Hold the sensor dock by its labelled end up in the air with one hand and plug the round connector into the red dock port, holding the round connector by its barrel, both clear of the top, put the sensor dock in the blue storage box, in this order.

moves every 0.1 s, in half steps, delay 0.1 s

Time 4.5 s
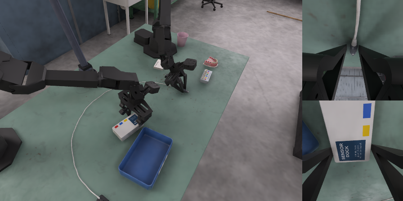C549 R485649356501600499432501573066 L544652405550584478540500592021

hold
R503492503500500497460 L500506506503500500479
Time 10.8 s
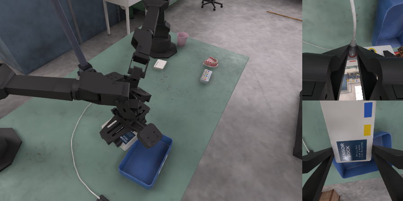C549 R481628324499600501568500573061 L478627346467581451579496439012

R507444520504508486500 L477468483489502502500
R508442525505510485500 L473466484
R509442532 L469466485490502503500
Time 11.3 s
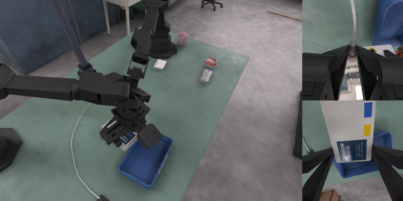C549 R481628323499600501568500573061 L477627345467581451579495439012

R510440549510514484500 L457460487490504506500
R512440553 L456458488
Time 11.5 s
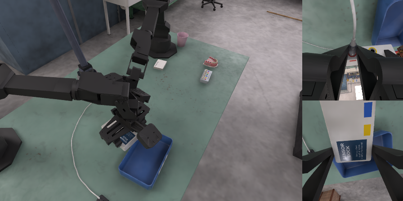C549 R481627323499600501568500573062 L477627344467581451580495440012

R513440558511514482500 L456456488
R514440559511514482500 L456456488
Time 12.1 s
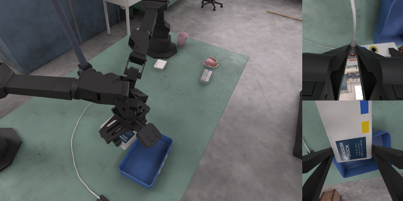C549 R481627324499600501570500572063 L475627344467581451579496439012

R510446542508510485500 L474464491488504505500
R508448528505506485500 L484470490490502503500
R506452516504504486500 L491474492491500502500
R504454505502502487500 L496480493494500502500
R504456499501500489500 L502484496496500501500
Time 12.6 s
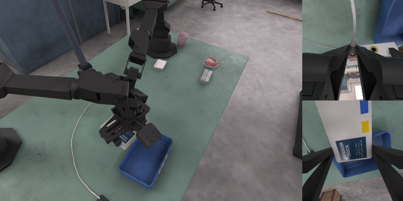C549 R481627323500600501570499571063 L475627344467580451579495439012

R503458495499498490500 L505486496
R503458492
hold
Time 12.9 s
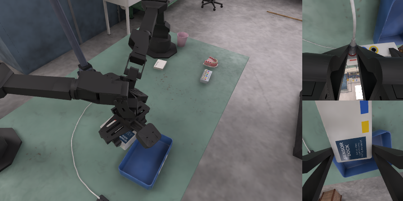C549 R481627323500600501570499571063 L475627344467580450579496439012

R504456499 L502484496
R504454505501500489500 L499482496
R505454506 L497480497
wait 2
L496480495496500501512
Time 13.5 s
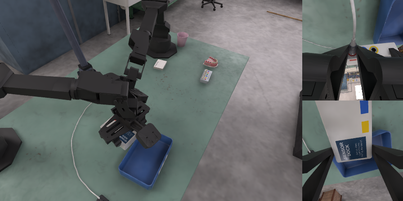C549 R481627323500600501570499571063 L475627344467580451579495439012

R507454505
hold
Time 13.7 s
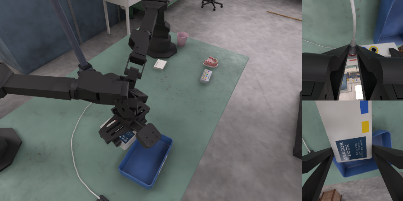C549 R481627323500600501570499571063 L475627344467580451579495439021

L499476496
L501452504491500502500
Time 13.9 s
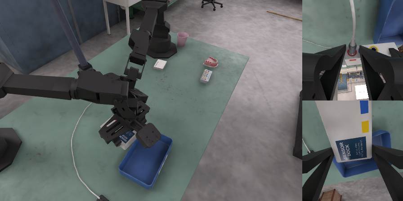C549 R481627324500600501570499571063 L475627344467580451579495439024

L506428513489500502500
L514410525
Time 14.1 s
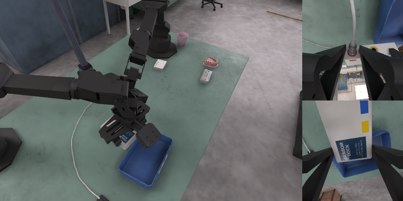C549 R481627324500600501570499571063 L475628345467581451579496439024

R507456502500504487500 L523386533487500503505
R516468494500514487500 L537380550
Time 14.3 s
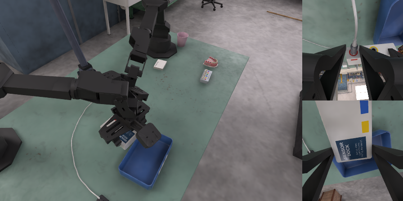C549 R481627324500600501570499571063 L476623347467580451579495439027

R525478486500528487500 L552382566489500502509
R530480477500542487500 L563386580
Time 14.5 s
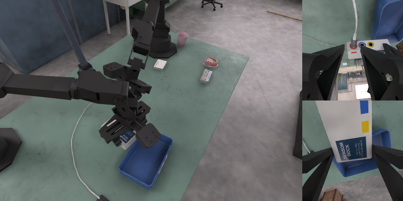C549 R482627323502600501574498567063 L479618351466580450579495439036

R535482467500556487500 L569392586491500502504
R537486463501562486500 L561406580
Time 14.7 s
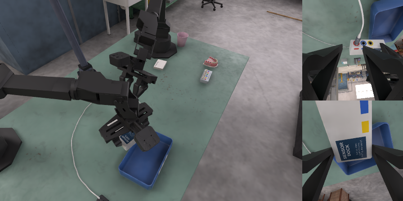C549 R484626321504600501583497556063 L485613357466580450579495439040

R537484460503566485500 L549420566491498502500
R537484457503566485500 L531438545
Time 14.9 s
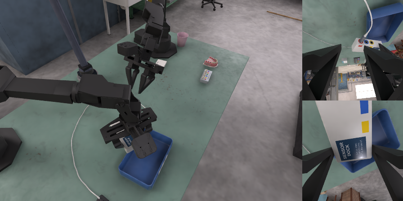C549 R487627319506600500592494540063 L489609363466580450579495439040

R537484457503568485500
R539484459505568485500 L507458515
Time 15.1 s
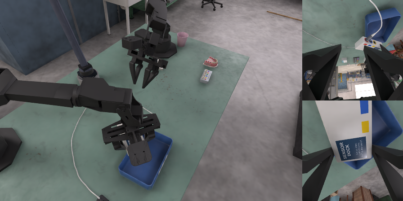C549 R489627315509600500597492522063 L490608365466580450579495439040

R537484460505566485500
R536484462505560485500
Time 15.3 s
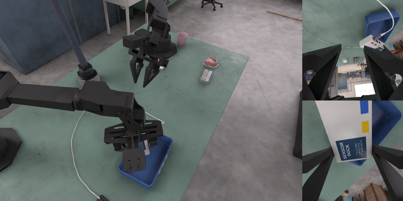C549 R491627313511599499599489503063 L491608366466580450579495439040

R532486467505554485500
R528492474504540486500
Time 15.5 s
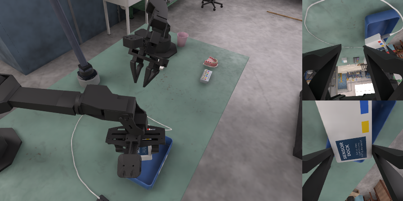C549 R493628310513599499598487487063 L491608366466580450579495439040

R521496482502528490500
R516494488
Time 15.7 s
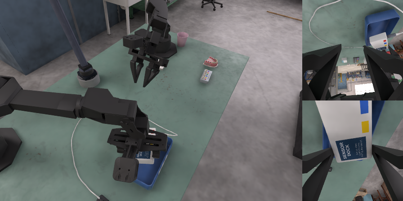C549 R495629309515599498596485478063 L491608366466580450579495439040

hold
hold
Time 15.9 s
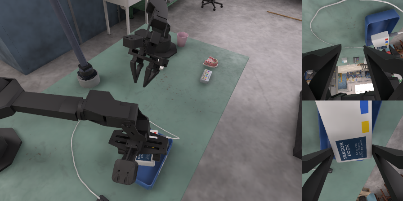C549 R495630308514599498596486476063 L491608366466580450579495439040

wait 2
R503496495500502494500
R499512496500502497500
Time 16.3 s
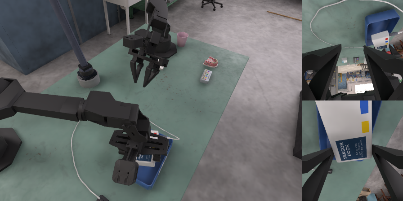C549 R495630308514599498596486475063 L491608366466580450579495439040

R496524498
R494520502499502498500
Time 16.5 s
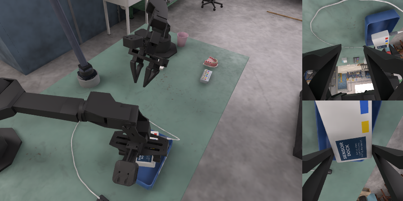C549 R495632308514599498596486475063 L491608366466580450579495439040

R494498505498502494500
R493478511495502491500
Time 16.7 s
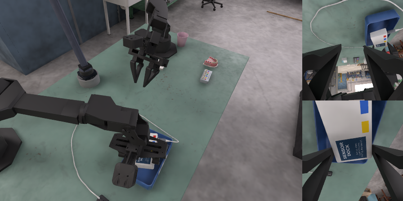C549 R494635308514599498596486475063 L491608366466580450579495439040

R496488511495500497500
R501500510497500503500
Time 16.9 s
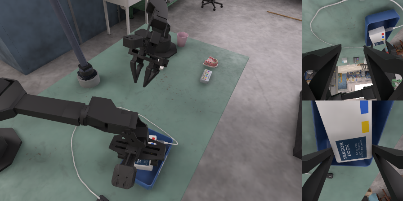C549 R493639308512599497596488474063 L491608366466580450579495439040

R505508506499500508500
R505520503503500513500
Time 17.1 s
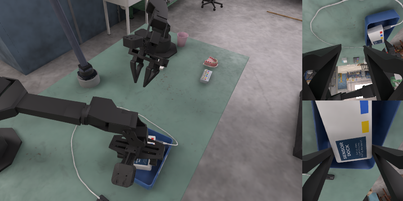C549 R493639309511599496596489475063 L491608366466580450579495439040

R507526502505500512500
R507522499507500508500
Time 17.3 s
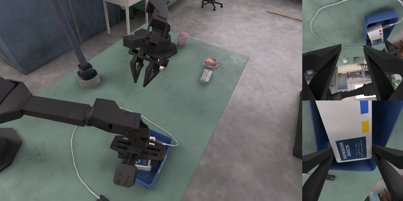C549 R493642309506600497596494474063 L491608366466580450579495439040

R510518497
R510512494503502497500
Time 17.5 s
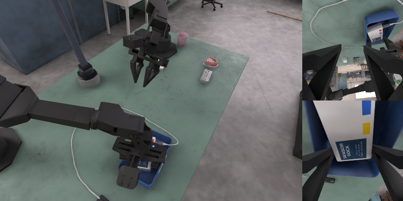C549 R493645310503600499597497475062 L491608366466580450579495439040

R510502494
hold
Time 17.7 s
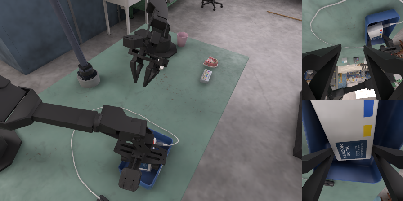C549 R493647310503600499597497475062 L491608366466580450579495439040

R508498493
hold
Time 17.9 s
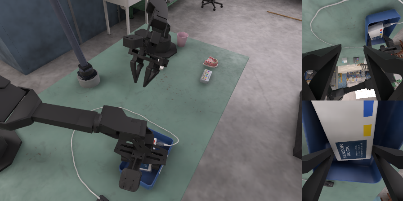C549 R493647310503600500597497474062 L491608366466580450579495439040

hold
R512446495499500490500
R516396497498500486500
R516368497494502484500
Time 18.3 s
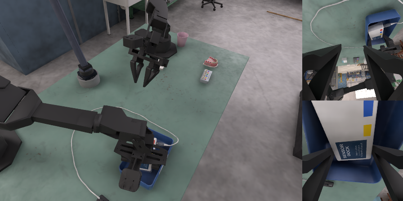C549 R493646310503600500597497474062 L491608366466580450579495439040

R514352498486504483500
R510354494472506482500
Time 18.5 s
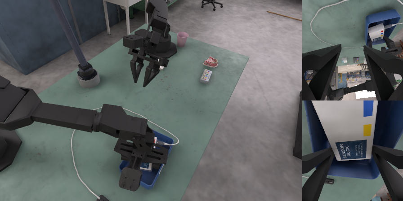C549 R494642309503600498596497474062 L491608366466580450579495439040

R508366493462508483500
R508390493466506485500
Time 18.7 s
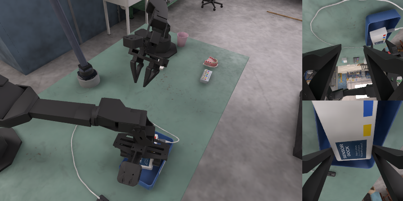C549 R494635308504600491596494473062 L491608366466580450579495439040

hold
hold
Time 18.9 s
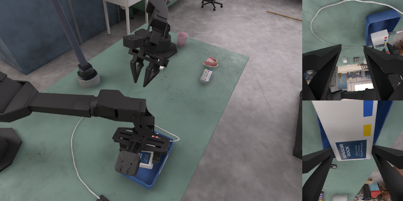C549 R494632308504598482596491472062 L491608366466580450579495439040

hold
hold
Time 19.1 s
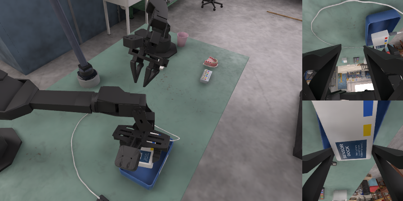C549 R494631308504598479596491472062 L491608366466580450579495439040

R507432499
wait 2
R504458499498500489500
R500482497497500490500
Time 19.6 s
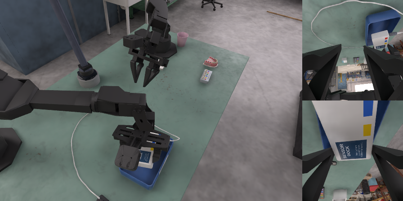C549 R494631308504598479596490472062 L491608366466580450579495439040

R496488501
R493484504497500490500
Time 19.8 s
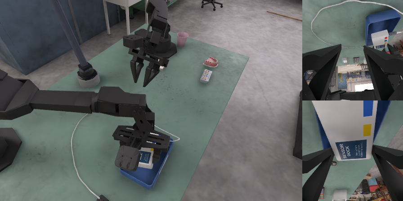C549 R493634308503598479596491472062 L491608366466580450579495439040

R491496508496500495500
R491512505494500502500
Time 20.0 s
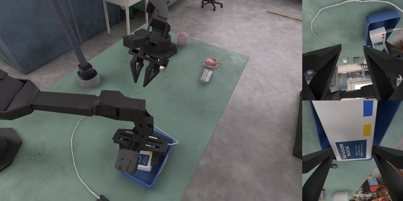C549 R492638308502598478596492472062 L491608366466580450579495439040

R497512503498500507500
R503516500503500510500
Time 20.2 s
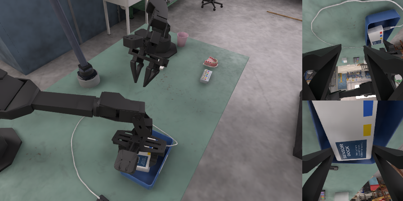C549 R491640308501597477596493472062 L491608366466580450579495439040

R507522499508500512500
R507522496508500509500
